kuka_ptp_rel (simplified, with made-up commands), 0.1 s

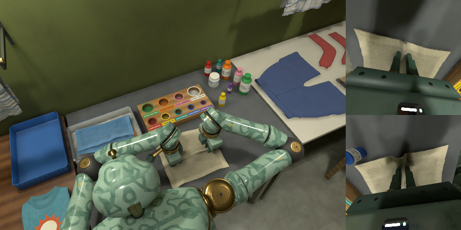R joints 131 91 -86 139 -122 128 97, 403 -359 15, 0 0 -100, -100 6 0, 12. L joints 118 -23 -77 80 -136 127 145, 417 -191 16, 1 -1 -100, 100 -6 1, 15. Torso joints 55. Base. Camera -32 -17 967, 56 -24 -80, -44 -90 -4

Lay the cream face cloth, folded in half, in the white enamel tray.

R: GRIP(10.1)
L: PTP_REL {A1 0.12, A2 -0.13, A3 -0.07, A4 -0.29, A5 0.14, A6 0.12, A7 -0.17}
L: GRIP(12.5)
